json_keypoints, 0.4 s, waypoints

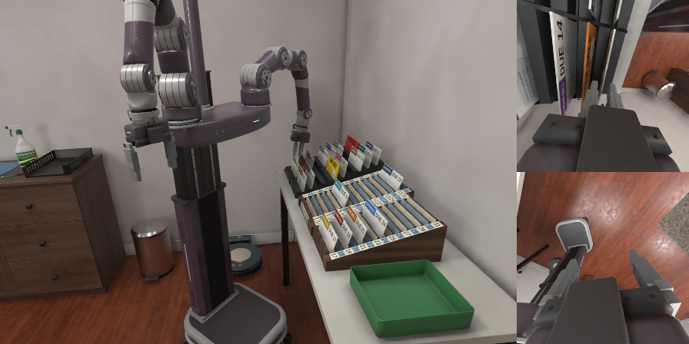R 213 -404 395, 0 0 -100, 0 -100 0, 94. L 16 549 127, -12 -13 -98, -71 -68 18, 20. Base. Camera 910 -799 671, -61 70 -37, 77 64 -5
{"right": {"points": [212.6, -403.2, 514.8, 213.1, -346.6, 394.7, 213.0, -460.6, 395.0]}, "left": {"points": [29.9, 565.3, 245.2, 1.3, 535.5, 130.8, 29.7, 562.7, 123.6]}, "base": [0.0, 0.0, 0.000]}

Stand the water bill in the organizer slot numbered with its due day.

{"right": {"points": [213.3, -403.5, 514.6, 213.7, -346.8, 394.5, 213.6, -460.8, 394.8]}, "left": {"points": [22.7, 560.9, 208.3, -6.5, 531.7, 93.8, 21.8, 558.9, 86.6]}, "base": [0.1, 0.1, 0.000]}
